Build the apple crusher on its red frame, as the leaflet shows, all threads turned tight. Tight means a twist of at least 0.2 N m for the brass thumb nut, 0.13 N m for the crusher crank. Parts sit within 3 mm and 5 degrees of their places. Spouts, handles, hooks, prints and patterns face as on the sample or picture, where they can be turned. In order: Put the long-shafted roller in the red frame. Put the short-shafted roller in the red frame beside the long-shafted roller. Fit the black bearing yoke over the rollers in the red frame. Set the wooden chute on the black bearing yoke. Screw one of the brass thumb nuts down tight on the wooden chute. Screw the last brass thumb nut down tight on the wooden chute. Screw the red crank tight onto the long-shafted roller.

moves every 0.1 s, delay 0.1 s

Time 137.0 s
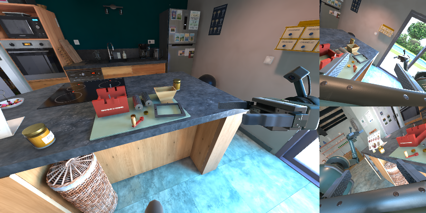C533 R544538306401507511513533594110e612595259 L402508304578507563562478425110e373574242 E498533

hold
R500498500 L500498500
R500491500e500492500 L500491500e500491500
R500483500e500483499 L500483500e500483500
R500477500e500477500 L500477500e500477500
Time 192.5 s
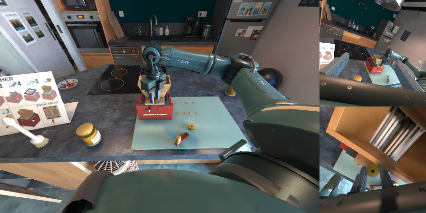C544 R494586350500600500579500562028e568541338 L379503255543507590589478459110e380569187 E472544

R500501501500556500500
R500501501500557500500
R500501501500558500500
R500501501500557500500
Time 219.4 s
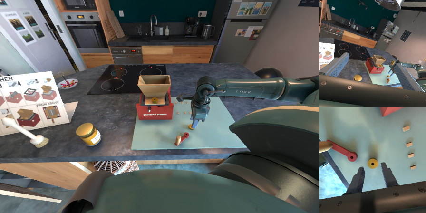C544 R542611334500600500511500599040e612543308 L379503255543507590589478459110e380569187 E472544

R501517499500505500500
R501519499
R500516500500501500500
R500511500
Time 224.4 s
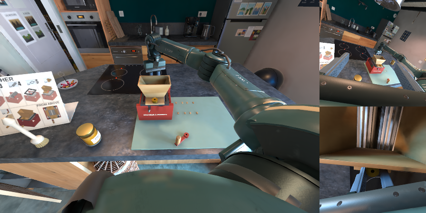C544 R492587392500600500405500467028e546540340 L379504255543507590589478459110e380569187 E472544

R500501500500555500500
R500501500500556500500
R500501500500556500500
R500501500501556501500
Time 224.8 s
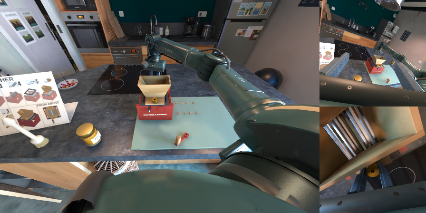C544 R493587392501600500411501546028e546540340 L379504255543507590589478459110e380569187 E472544

R500501500501556501500
R500501500500556500500
R499501500501557500500
R499501501501557501500
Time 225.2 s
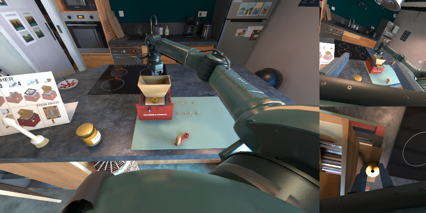C544 R493587392501600500475500597028e546541340 L379504255543507590589478459110e380569187 E472544

R499501501501556501500
R500501501501556500500
R499501501501556500500
R499501501501556500500
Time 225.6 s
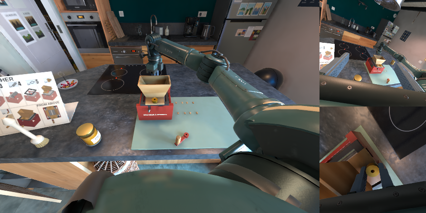C544 R493587392501600499546500589028e546541340 L379504255543507590589478459110e380569187 E472544

R500501501501557500500
R500501501501556500500
R500501501501556500500
R500501501501556500500
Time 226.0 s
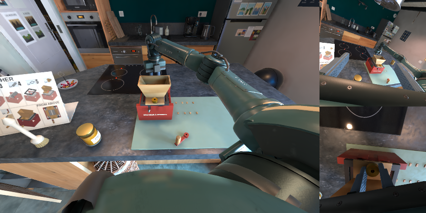C544 R493587392500600499599500516028e546542340 L379504255543507590589478459110e380569187 E472544

R500501501501557500500
R500501501501557499500
R500501501501557499500
R500501501501556500500
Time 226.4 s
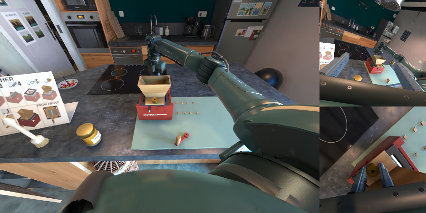C544 R492587392500600500584500446028e546543340 L379504255543507590589478459110e380569187 E472544

R500501501500557500500
R501501501500557500500
R501501501501557500500
R501501501501553500500
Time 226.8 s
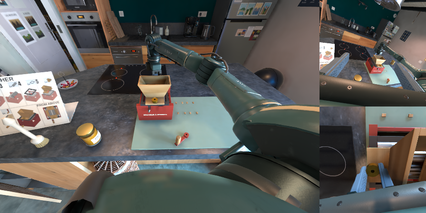C544 R492587392500600500507500400028e545544340 L379504255543507590589478459110e380569187 E472544

R501501501500534500500
hold
R501501501501502500500
hold
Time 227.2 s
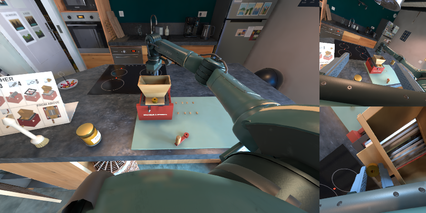C544 R492587392500600500467500406028e545544340 L379504255543507590589478459110e380569187 E472544

hold
R501501501500498500510
R501501501500493500507
R499500500501475500500
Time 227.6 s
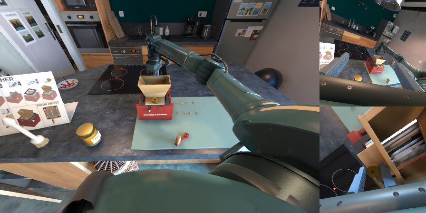C544 R493588392500600499470500405035e545544339 L379504255543507590589478459110e380569187 E472544

R499498499501456500500
R499498500500447500500
R500498501500447500500
R500499500500447499500
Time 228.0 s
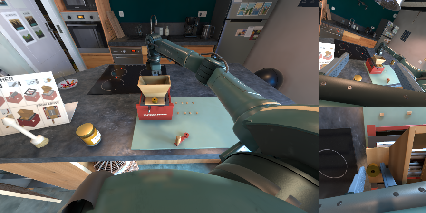C544 R493587392500600500539500408035e545543340 L379504255543507590589478459110e380569187 E472544

R500499500500446499500
R500499500500446500500
R500499500500446500500
R500500500500447500500
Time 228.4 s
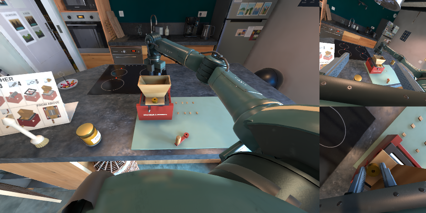C544 R493587392500600500593500464035e546542340 L379504255543507590589478459110e380569187 E472544

R500500500500447500500
R500500500500446499500
R500500500500447499500
R500500500499447500500
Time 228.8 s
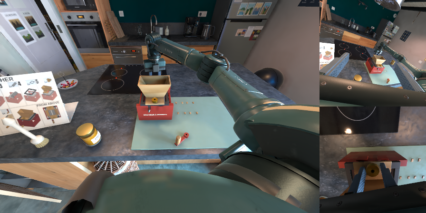C544 R492587392501600501591499541035e546541340 L379504255543507590589478459110e380569187 E472544

R500500500499446500500
R500500500500446500500
R500500500500447500500
R500500500500447500500
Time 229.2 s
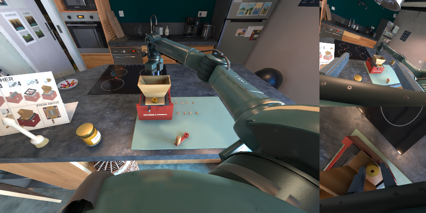C544 R493587392500600500535500594035e546540340 L379504255543507590589478459110e380569187 E472544

R500500500500446500500
R500500500500446500500
R501500500500447499500
R501500500500446499500
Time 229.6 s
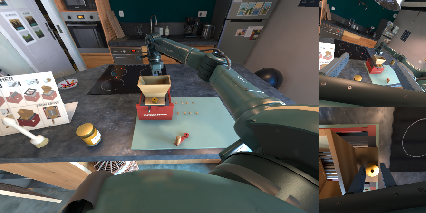C544 R493587392500600501457500590035e546540340 L379504255543507590589478459110e380569187 E472544

R500500500499446500500
R500500500499446500500
R500500500500447500500
R500500500500447500500
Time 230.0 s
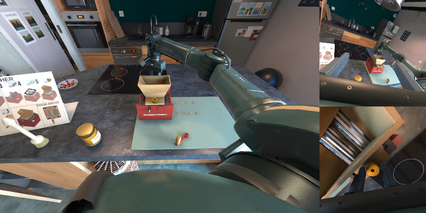C544 R493587392500600500405500533035e546539340 L379504255543507590589478459110e380569187 E472544

R500500500500450500482
R499500500500466500500
R500500500500489500500
R500500500500518500500
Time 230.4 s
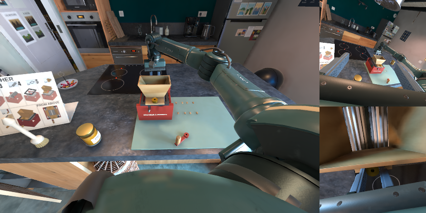C544 R493587392500600500401500485029e546539340 L379504255543507590589478459110e380569187 E472544

R500500500500541500500
R500500500500553500500
R500500500500554500500
R500500500500554500500
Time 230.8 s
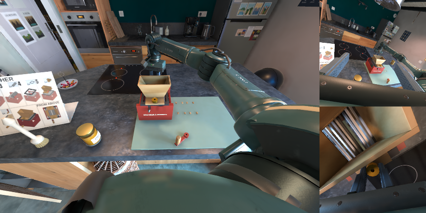C544 R493587392500600500410500543029e546539340 L379504255543507590589478459110e380569187 E472544

R500500500500554500500
R500500500501555500500
R500500500501555500500
R500500501500555500500
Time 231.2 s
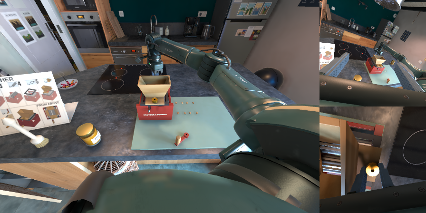C544 R493587392501600500477500597029e546540340 L379504255543507590589478459110e380569187 E472544

R500500501501555500500
R500500501501555500500
R500500501501555500500
R500500501501555500500
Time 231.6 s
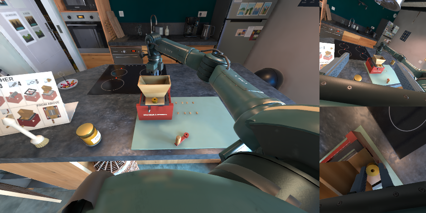C544 R493587392501600500555500584029e546540340 L379504255543507590589478459110e380569187 E472544

R500500501501554500500
R500500502501555500500
R500500502501555500500
R500500502501555500500
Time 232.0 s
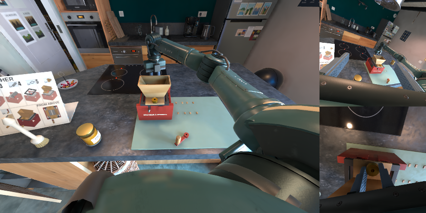C544 R493587392500600499596500528029e546541340 L379504255543507590589478459110e380569187 E472544

R500500502501554500500
R500500502501555500500
R500500502501554500500
R501500502501555499500
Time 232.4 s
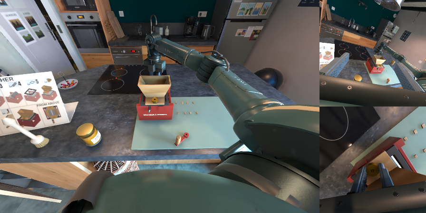C544 R492587392500600499581500442029e546542340 L379504255543507590589478459110e380569187 E472544

R501500502501554499500
R501500502501554500500
R501500501501554500500
R501500501501555500500
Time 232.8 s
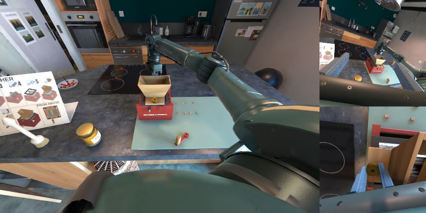C544 R492587392500600500515500401029e546542340 L379504255543507590589478459110e380569187 E472544

R501500501501552500500
R501500501501532500500
R501500501501512499500
hold
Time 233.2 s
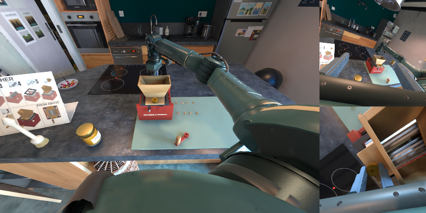C544 R492587392500600500467500406029e546543340 L379504255543507590589478459110e380569187 E472544

hold
R501500501501498499510
R501500501501492499507
R501500501501475499500
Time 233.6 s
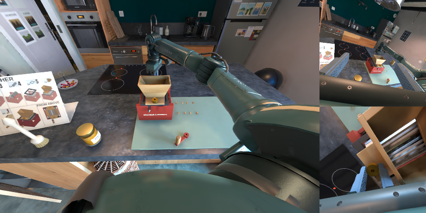C544 R493587392500600500471500404036e545543340 L379504255543507590589478459110e380569187 E472544

R500500500500457500500
R499500500500448500500
R500500500500446500500
R500500499500446499500
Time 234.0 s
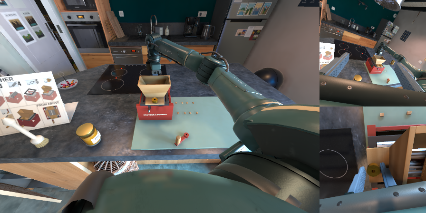C544 R492587392500600500530500405036e546542340 L379504255543507590589478459110e380569187 E472544

R500500500500446499500
R500500500500446500500
R500500500500446500500
R500500500500447500500
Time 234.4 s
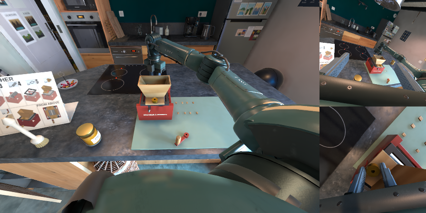C544 R493587392500600500593500464036e546541340 L379504255543507590589478459110e380569187 E472544

R500500500500447500500
R500500500500447499500
R500499500500446499500
R500499500499447500500
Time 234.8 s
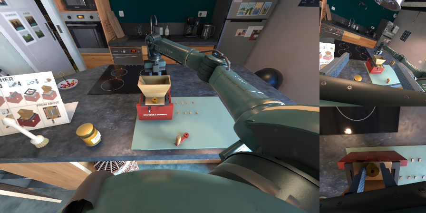C544 R493587392501600501591499541036e546541340 L379504255543507590589478459110e380569187 E472544

R500500500499447500500
R500501500500446500500
R500500500500446500500
R500500500500446500500
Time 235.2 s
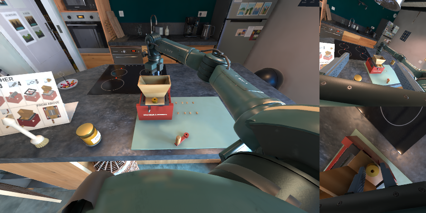C544 R493587392500600500544500590036e546540340 L379504255543507590589478459110e380569187 E472544

R500500500500446500500
R500500500500447499500
R500500500500447499500
R500500500500447500500
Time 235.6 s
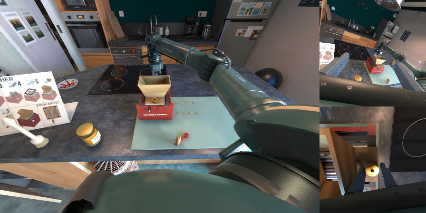C544 R493587392501600501457500590036e546540340 L379504255543507590589478459110e380569187 E472544

R500500500499447500500
R500500500500446500500
R500500500500446500500
R500500500500446499500
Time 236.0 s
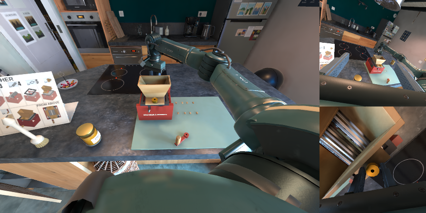C544 R493587392500600500406500533036e547539340 L379504255543507590589478459110e380569187 E472544

R500500500500449499482
R500500500500466500500
R500500500500489500500
R500500500500518500500
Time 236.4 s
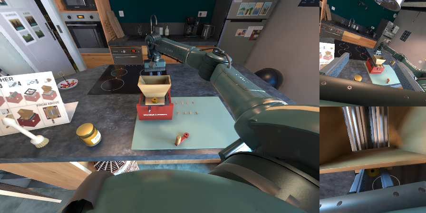C544 R493587392500600501401501485029e547539340 L379504255543507590589478459110e380569187 E472544

R500500500500542500500
R500500500500552500500
R500500500500554501500
R500500500500554501500
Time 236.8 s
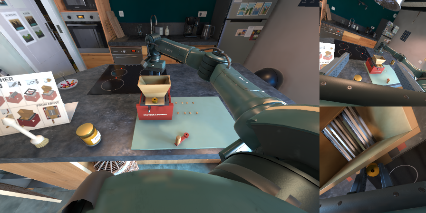C544 R493587392501600500414501551029e546539340 L379504255543507590589478459110e380569187 E472544

R500500500501555501500
R500500501501555501500
R500500501501554501500
R500500501501555501500
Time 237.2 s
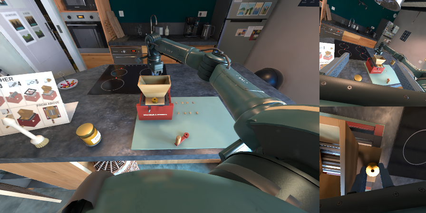C544 R493587392501600500467500595029e546540340 L379504255543507590589478459110e380569187 E472544

R500500501501555500500
R500500501501554500500
R500500501501554500500
R500500501501554500500
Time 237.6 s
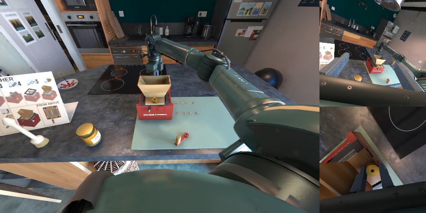C544 R493587392501600499546500589029e546540340 L379504255543507590589478459110e380569187 E472544

R500500501501555500500
R500500501501555500500
R500500501501555500500
R500500502501554500500
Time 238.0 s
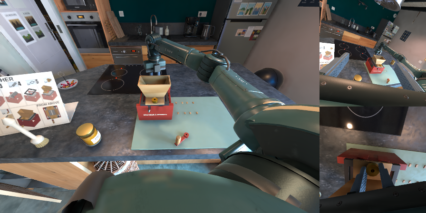C544 R493587392500600499598500518029e546541340 L379504255543507590589478459110e380569187 E472544

R500500502501554500500
R500500502501555500500
R500500502501554499500
R501500501501554499500
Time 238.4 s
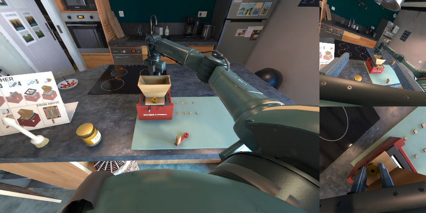C544 R492587392500600500581500441029e546541340 L379504255543507590589478459110e380569187 E472544

R501500501501554500500
R501500501501554500500
R501500501501554500500
R501500501501555500500
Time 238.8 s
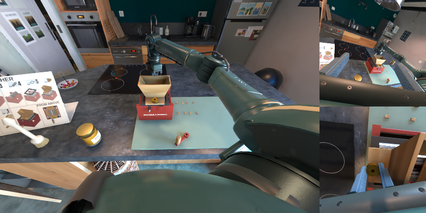C544 R492587392500600500515500401029e546542340 L379504255543507590589478459110e380569187 E472544

R501500501501551500500
R501500501501533500500
hold
hold
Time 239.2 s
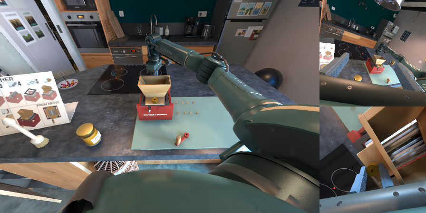C544 R492587392500600500466500406029e546543340 L379504255543507590589478459110e380569187 E472544

hold
R501500501501498500510
R501500501501493500506
R500500500500475499500
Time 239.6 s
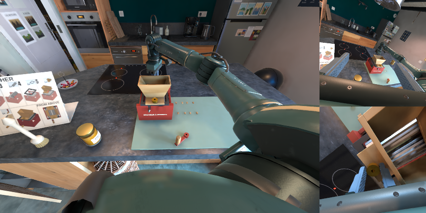C544 R493587392500600500470500405037e546543340 L379504255543507590589478459110e380569187 E472544

R499500500500456499500
R499500500500448500500
R500500500500446500500
R501500500500447500500
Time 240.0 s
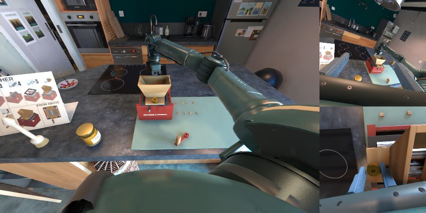C544 R493587392500600500530500404035e546542340 L379504255543507590589478459110e380569187 E472544

R500500500500446500500
R500500500500446500500
R500500500500446499500
R500500500500446499500
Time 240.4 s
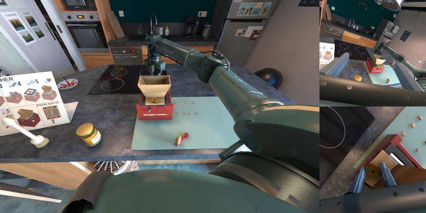C544 R493587392501600500593500463035e546541340 L379504255543507590589478459110e380569187 E472544

R499499500500446500500
R500499500500446500500
R501500500500446500500
R500501500500447500500
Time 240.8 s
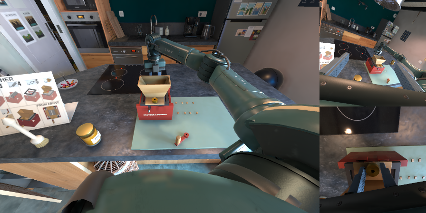C544 R493587392500600501591499541035e546541340 L379504255543507590589478459110e380569187 E472544

R500500500500446499500
R500500500500446499500
R500500500499447499500
R500500500499447500500
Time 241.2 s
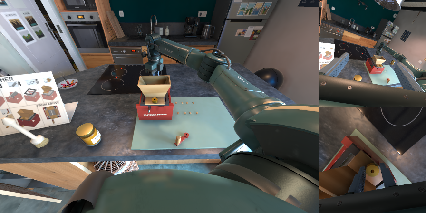C544 R493587392501600501535499594035e546540340 L379504255543507590589478459110e380569187 E472544

R500500500500446500500
R500500500500446500500
R500500500500447500500
R500500500500447500500
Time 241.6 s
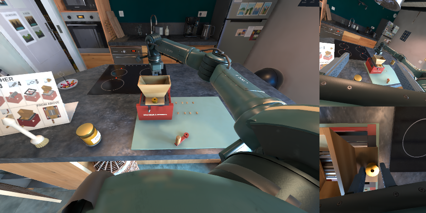C544 R493587392500600501458500591035e546540340 L379504255543507590589478459110e380569187 E472544

R500500500500446499500
R500500500500446499500
R500500500499447499500
R500500500499447500500
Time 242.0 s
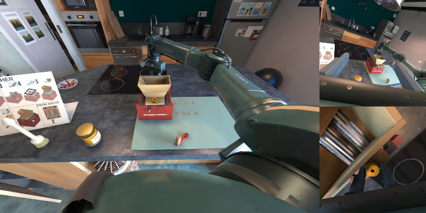C544 R493587392501600500406501533035e546539340 L379504255543507590589478459110e380569187 E472544

R500500500500450500482
R500500500500467500500
R500500500500488500500
R500500500500518500500
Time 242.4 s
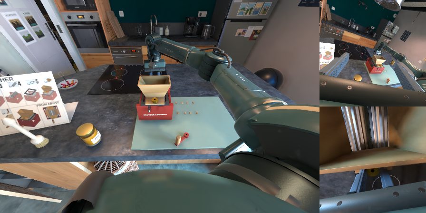C544 R492587392500600500401500485029e547539340 L379504255543507590589478459110e380569187 E472544

R500500500500542500500
R500500500500552500500
R500500500500554500500
R500500500500554500500
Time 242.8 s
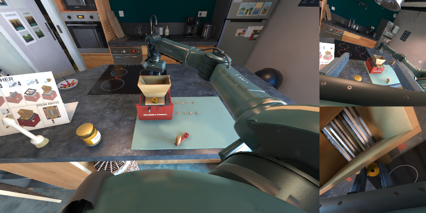C544 R493587392501600500414500552029e546539340 L379504255543507590589478459110e380569187 E472544

R500500500501554500500
R500500500501555501500
R500500500501554501500
R499500501501555501500
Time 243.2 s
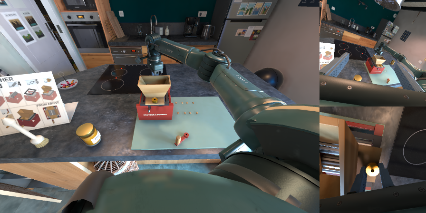C544 R493587392501600500468500595029e546540340 L379504255543507590589478459110e380569187 E472544

R499500501501555501500
R499500501501555501500
R499500501501554500500
R500500501501555500500
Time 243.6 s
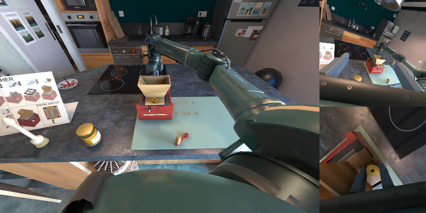C544 R493587392501600499555500584029e546540340 L379504255543507590589478459110e380569187 E472544

R500500502502554500500
R500500502502555500500
R500500502502555500500
R500500502501554500500
